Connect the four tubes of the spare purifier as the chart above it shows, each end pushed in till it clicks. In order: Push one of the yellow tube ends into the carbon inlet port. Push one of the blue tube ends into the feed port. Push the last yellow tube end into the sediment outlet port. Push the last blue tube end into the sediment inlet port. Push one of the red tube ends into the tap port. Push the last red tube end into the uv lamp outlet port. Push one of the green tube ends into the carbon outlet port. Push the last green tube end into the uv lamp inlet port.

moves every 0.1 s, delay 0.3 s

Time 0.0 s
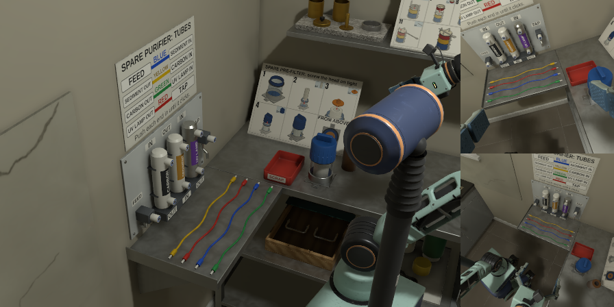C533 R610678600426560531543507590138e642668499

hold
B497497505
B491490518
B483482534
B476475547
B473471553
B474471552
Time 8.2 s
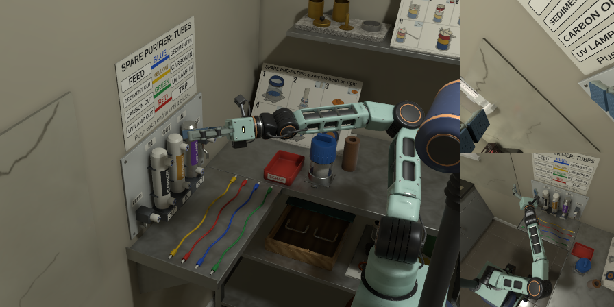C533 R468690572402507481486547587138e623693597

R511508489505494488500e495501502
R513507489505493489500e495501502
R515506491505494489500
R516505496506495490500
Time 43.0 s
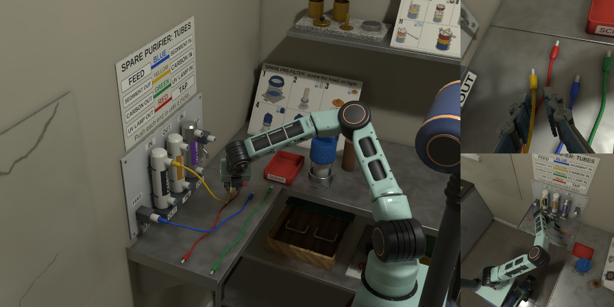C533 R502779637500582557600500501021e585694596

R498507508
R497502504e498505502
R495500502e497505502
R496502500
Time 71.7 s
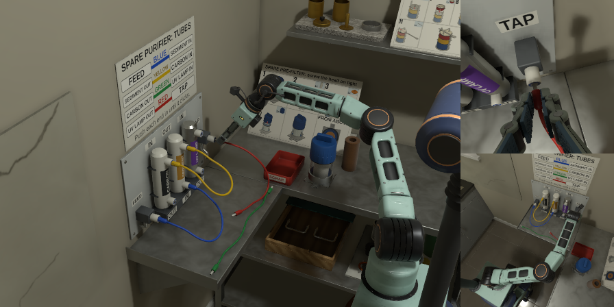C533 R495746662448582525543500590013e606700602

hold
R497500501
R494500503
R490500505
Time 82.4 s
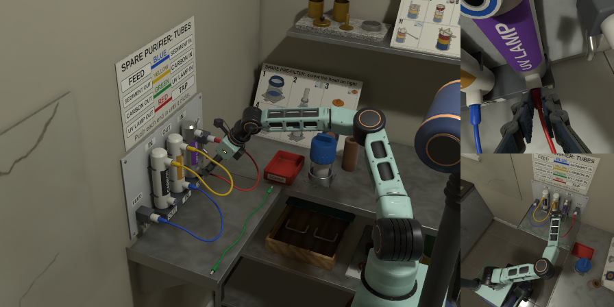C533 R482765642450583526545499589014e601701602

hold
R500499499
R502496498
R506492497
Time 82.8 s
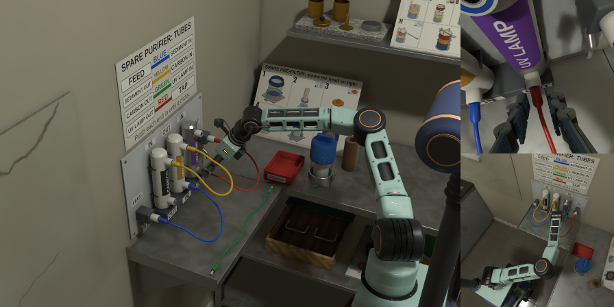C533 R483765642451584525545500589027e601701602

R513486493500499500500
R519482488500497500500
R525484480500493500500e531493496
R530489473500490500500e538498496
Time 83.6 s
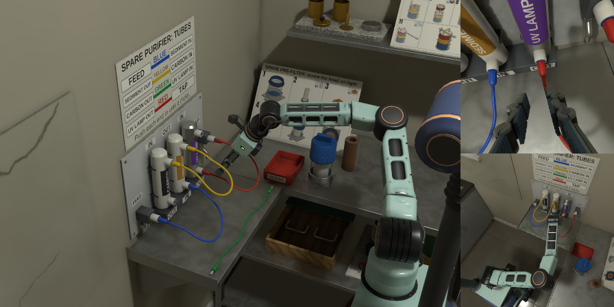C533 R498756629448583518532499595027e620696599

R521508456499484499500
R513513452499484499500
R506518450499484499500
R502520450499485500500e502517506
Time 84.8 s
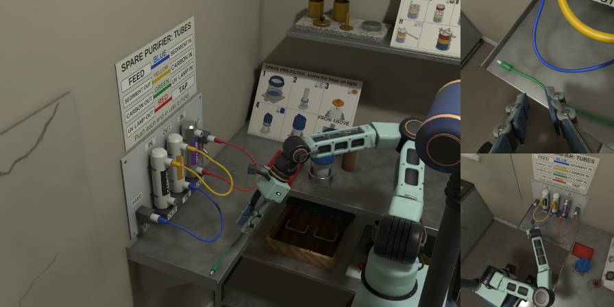C533 R509771573449584479462500592027e631710602

R487502489500489500500
R492501493500493500500
R497500497
R499500499500499500500
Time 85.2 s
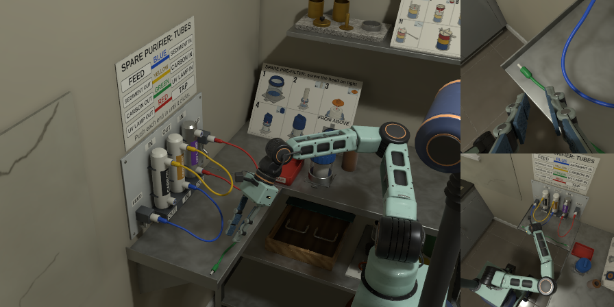C533 R501772567456584468442500581027e619716606

R500500500
hold
R499501499
R497505496
R493510492
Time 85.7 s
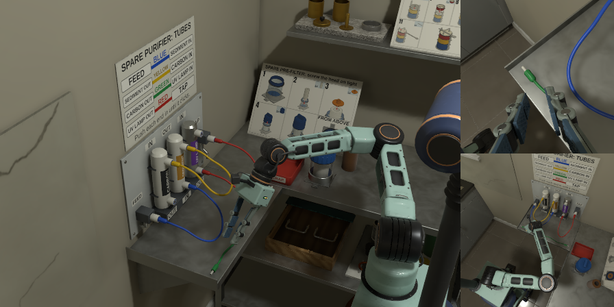C533 R501772566457584467439500579027e617716606

R487517486
R483523481499501501500e480509503
R483525481e479510503
R484524483e479507502
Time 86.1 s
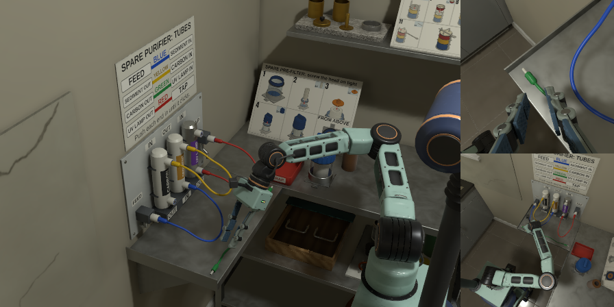C533 R497776563457584467439500579027e613717607

R488520487e483505501
R492515493
R496509497
R498506498
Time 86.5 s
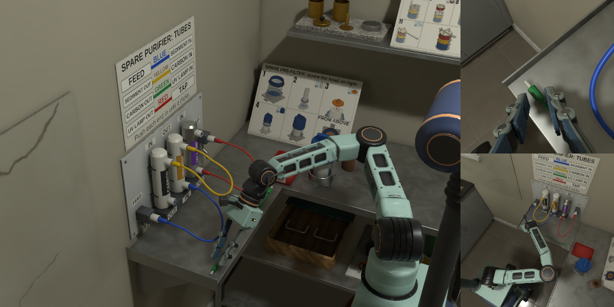C533 R491787555456583466440500580027e604720608

R499503499
hold
R500502499500500500490
R500502499500500500490
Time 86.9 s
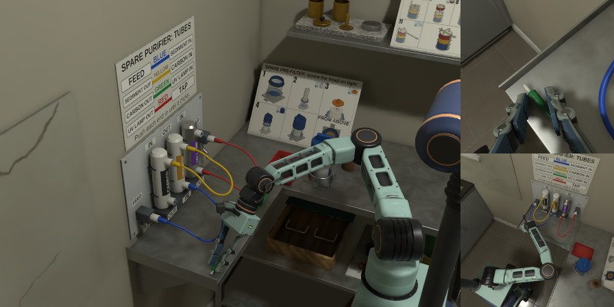C533 R489789555455583466440500580027e602721608

R499502500500500500475
hold
hold
hold
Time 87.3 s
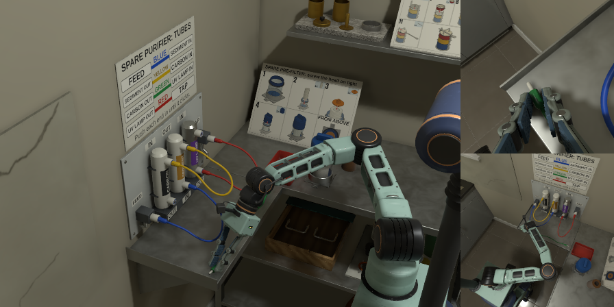C533 R489789554455583466440500580014e602721608

hold
hold
R500496500501501501500
R500490500503502502500
R500480501506504504500
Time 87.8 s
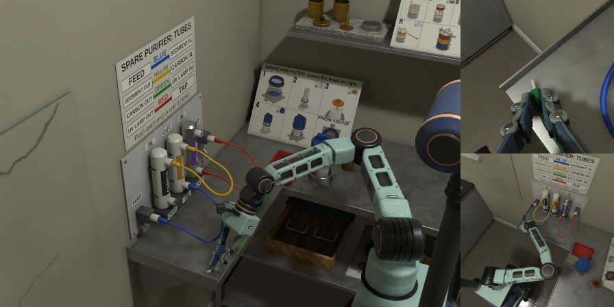C533 R489789554455583466440500580014e602722608

R500474502508506505500
R500473505510508506500e509463490
R499474506512509507500e508462488
R499475507512510507500e504462485
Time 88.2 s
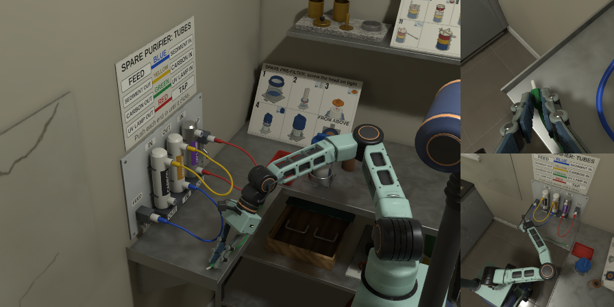C533 R489784555451583474444493582014e605712606

R499476508512510506500e500464484
R497478509512511506500e495470485
R495482511512512505500
R493488515510513504500
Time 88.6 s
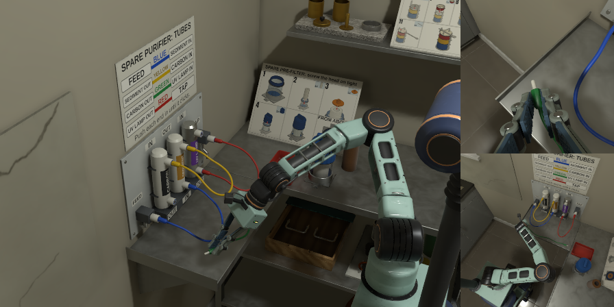C533 R489772557440580496457473586014e607696600

R491494518508515503500
R489498520508516502500
R488500520508516501500
R488500521507517501500
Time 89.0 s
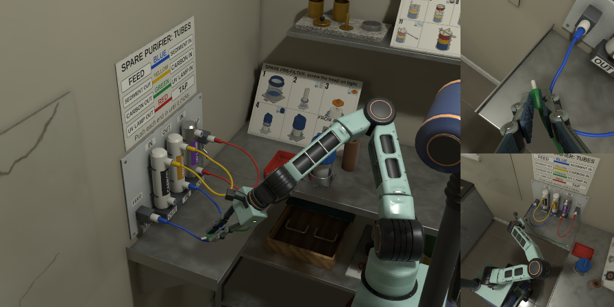C533 R487765563436574520476456587014e600687595

R489499521507517500500
R489499521508516499500e463498487
R488500520508516499500
R488501520507516499500
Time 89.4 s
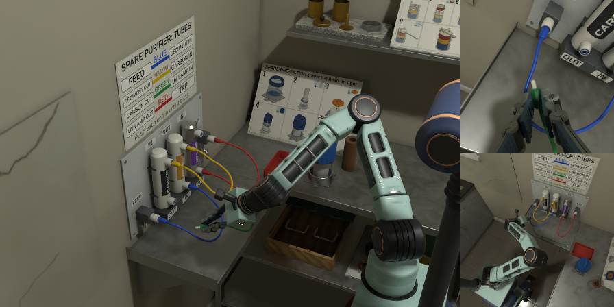C533 R482765572442570543498447585014e586683589

R487500521506516499500
R485501521504515500500
R483503521502514500500
R482503520501512500500e475516495
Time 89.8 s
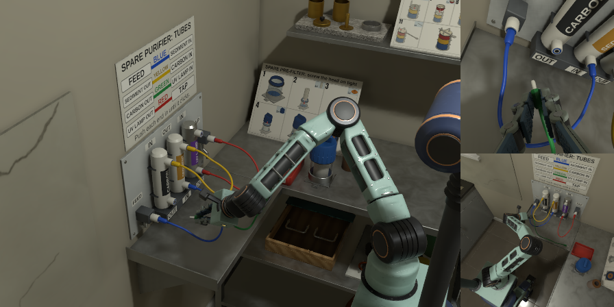C533 R476765581456565562517438577014e570684584

R483502519500511500500e478516496
R488502514500508500500e484511496
R493501509501505500500e490507497
R496500504
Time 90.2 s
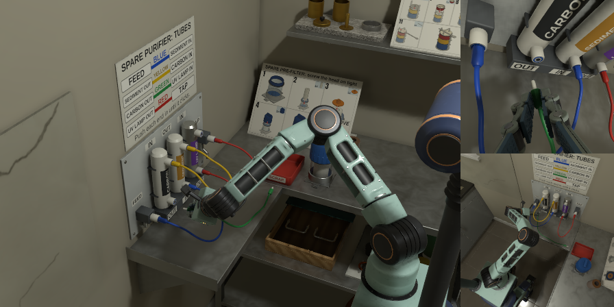C533 R469765590471563572532436570014e559690581

hold
hold
hold
hold
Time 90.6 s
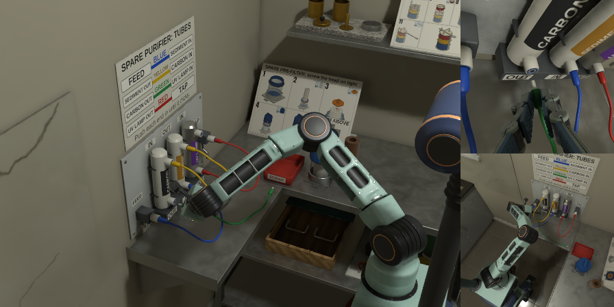C533 R466766594475563574536435567014e556692580

hold
hold
hold
hold
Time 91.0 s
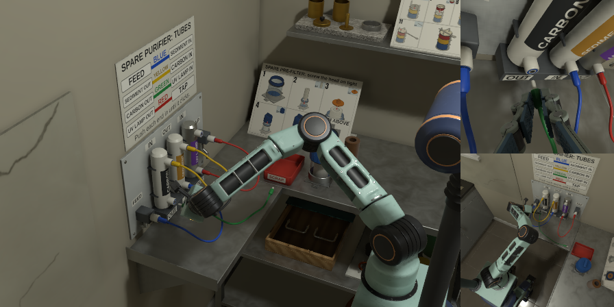C533 R466766594475563574536435567014e556692580

hold
hold
hold
hold
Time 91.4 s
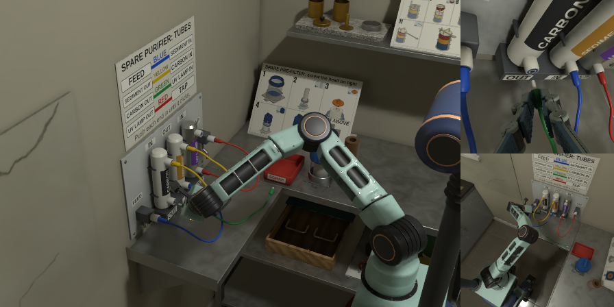C533 R466766594475563574536435567014e556692580

hold
R497499503500501501500
R495498505
R494499505
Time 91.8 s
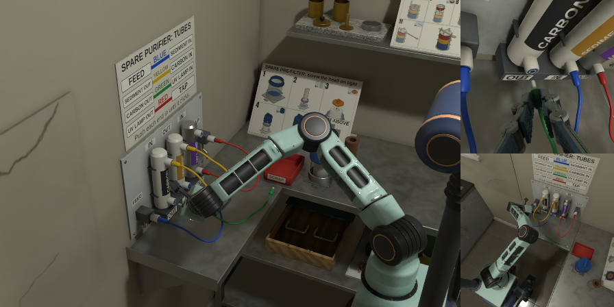C533 R466766594475563574536435567014e556692580

R493500504
R492500504
R492500504
hold
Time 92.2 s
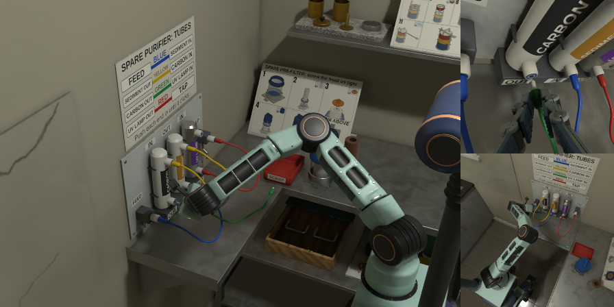C533 R464765595476563574537436567014e555693580

R497500502
hold
hold
R494500503
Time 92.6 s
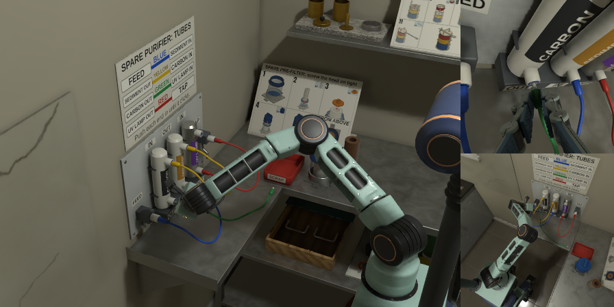C533 R462765596476563574537436567014e554693579

R490500505
R489500506
R488500507
R489500507
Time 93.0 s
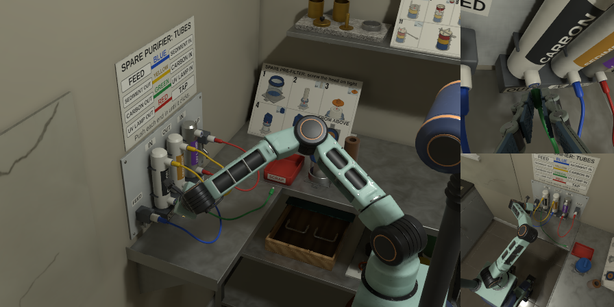C533 R460765597476563574537436567014e553694579

R492500505
R497500502
R502500500
R503500500
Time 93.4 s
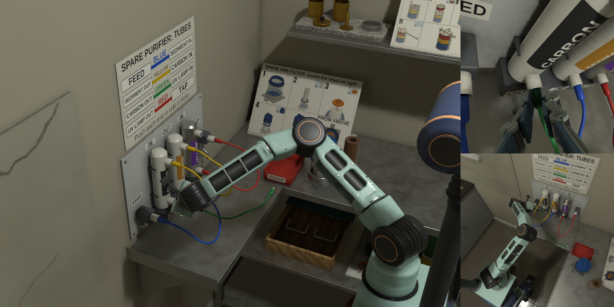C533 R459765597477564574537436567014e552695578

R502500500500500501500
hold
hold
R502500499500500500513
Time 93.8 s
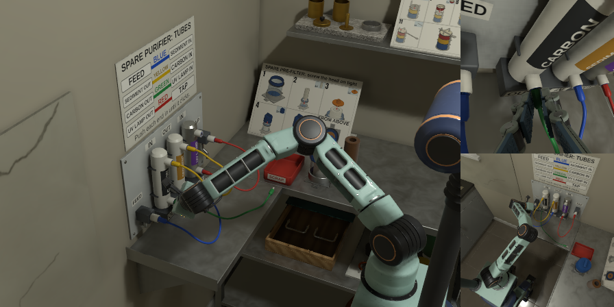C533 R459765597475563574537436567014e553694579

hold
hold
hold
R501498498
R503495495
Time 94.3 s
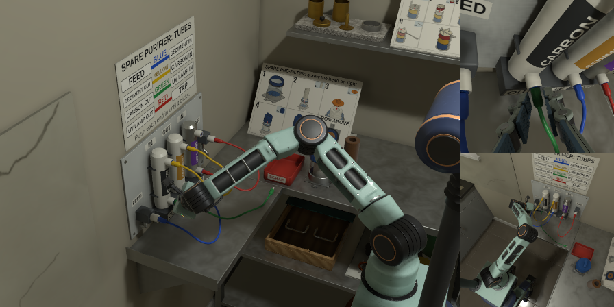C533 R460765597475563574537436567027e554693579

R507492489500501500500e502496499
R512488482499502500500
R520488478498503501500
R531492476496506502500
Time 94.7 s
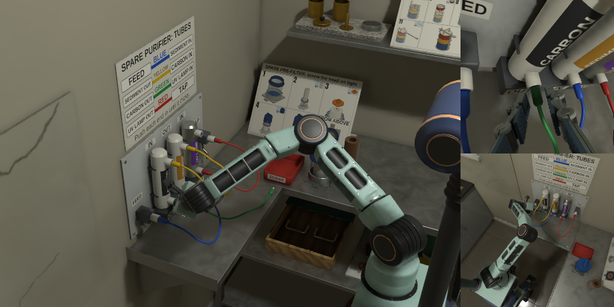C533 R461764596475563574537436567027e554692579

R539498476494509503500e515488503
R545502476493511504500e517490506
R549504478492513505500e519490506
R549505479492514505500e520491506
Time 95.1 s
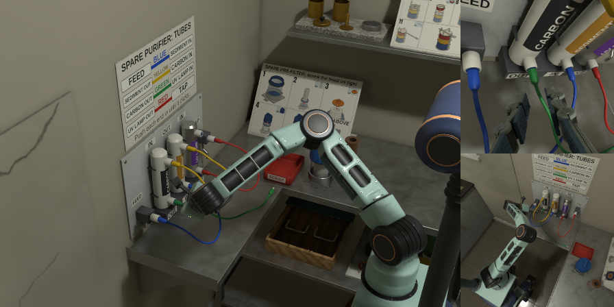C533 R472760586478565572543440567027e559686578

R547505486492514505500e523492508
R545505499492514506500e530494512
R542506513492515507500e537496516
R540507523492515507500e544499518
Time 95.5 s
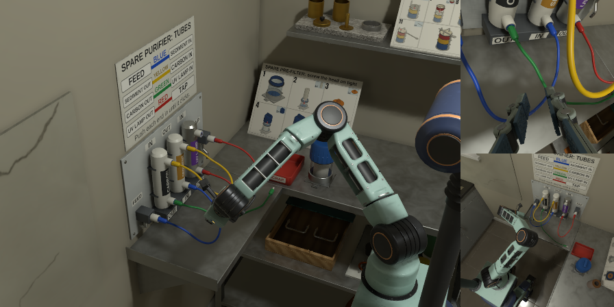C533 R492762576484572568560452564027e569682581

R538507529492515508500e549502518
R537506533493515508500e551504516
R534506535494514508500e550506513
R530507537495512508500e548509511
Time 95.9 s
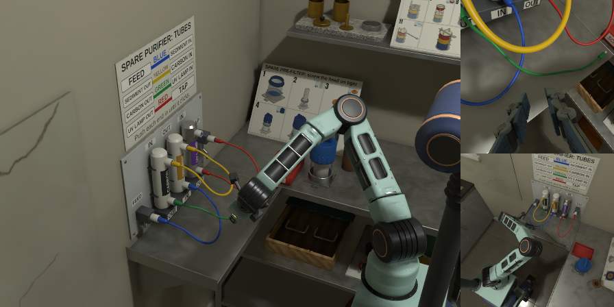C533 R510764582489578562577467555027e588681589

R527507540496511507500e546511508
R525507542497511506500e542512506
R523506543498510506500e540513504
R523506543498509507500e539513502
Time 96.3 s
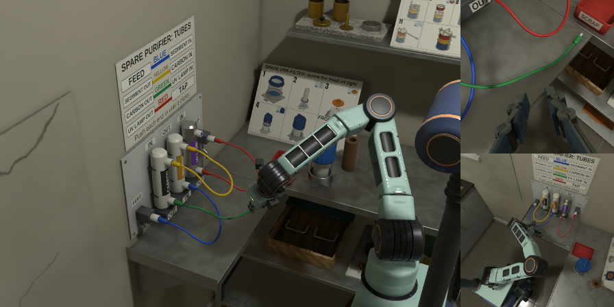C533 R524767598491582557590482540027e610685594

R523507543498509507500e537514501
R522506540498509507500e532514499
R517505533499508506500e524512499
R512503523500505504500
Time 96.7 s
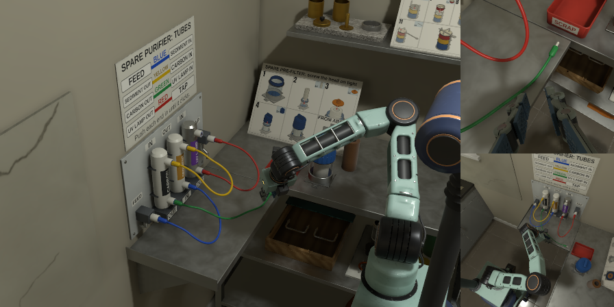C533 R535770617491583555596493527027e627691595

R507502513500503502500
hold
hold
R500500500
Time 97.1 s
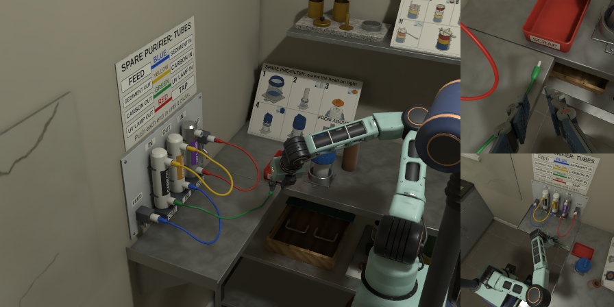C533 R542772629490584554598500518027e634695594

hold
R499502502
R497507506500502500500
R495514513500504499500
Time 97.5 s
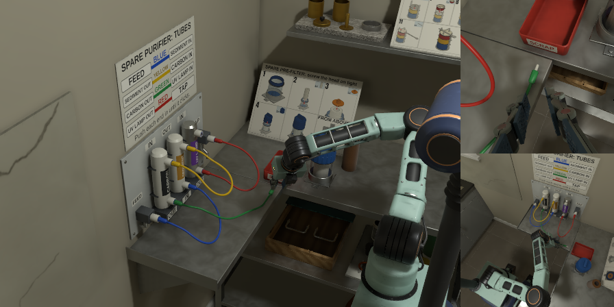C533 R542772630490584554599501517027e635695594

R492520521501505499500
R491524524501506500500e481516513
R492524522500506500500e482519513
R494521518500504500500e486516510
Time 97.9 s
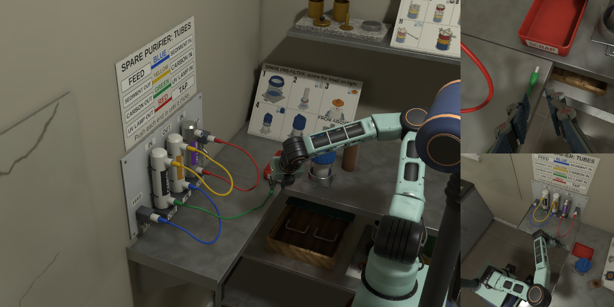C533 R540776634493584554599500513027e629697597

R496517513501502500500e492513507
R499512507e497509504
R500507503e499503501
R499504502e500502501
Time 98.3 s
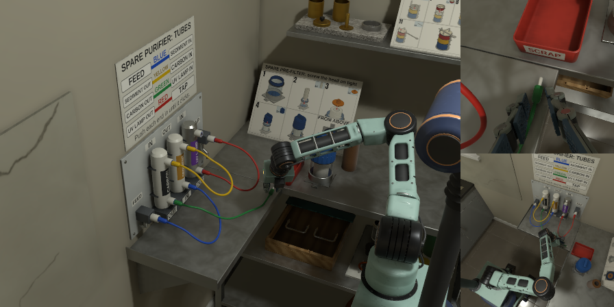C533 R537786643497583555600499506027e623704602

hold
hold
hold
R500501500500500500490
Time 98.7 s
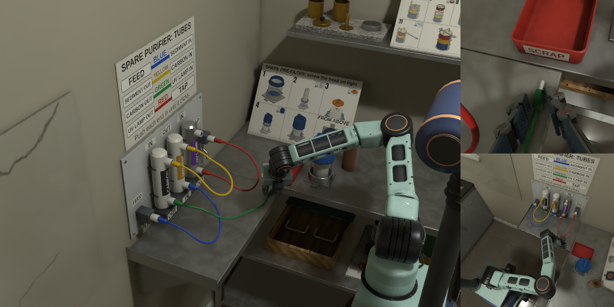C533 R537789645497583556600499506027e623706603

R500501500500500500490
R501501500500500500490
R500501500500500500490
R500501500500500500492
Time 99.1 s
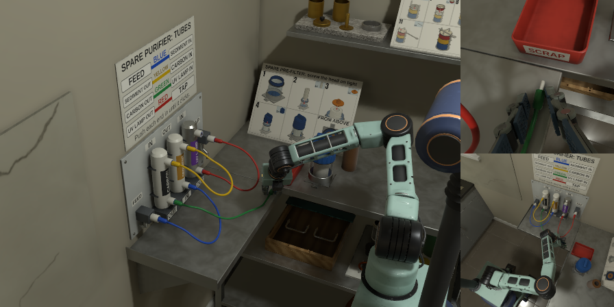C533 R537789645497583556600499506022e623706603

R500501500500500500492
R500500500499500500493
R500500500499500500493
R500501500500500500500
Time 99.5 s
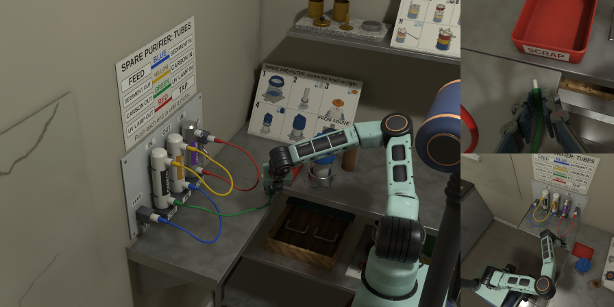C533 R537789645497583556600500506014e623706603

hold
hold
hold
hold
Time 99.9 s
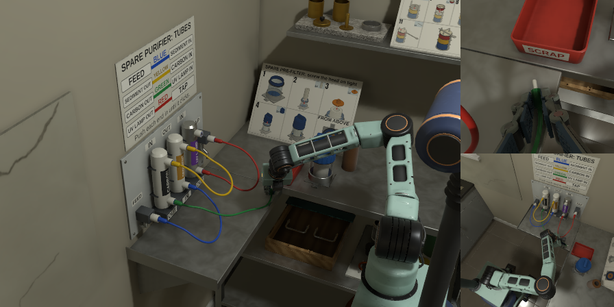C533 R537789644497583556600500506014e623706602

R502495499500498500500
R505489497500496500500
R509476493500493500500
R510465490500489500500e529481484
R508456487499485500500e533481480
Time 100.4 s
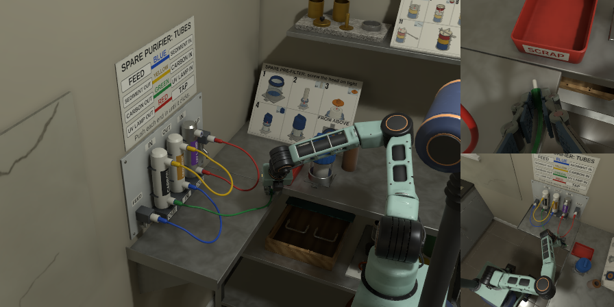C533 R538788644496583556600499508014e625704601

R504452486499483500500e531482479
R496450486500483500500e523484481
R488451487500483500500e514488487
R482452488500483500500e505491492
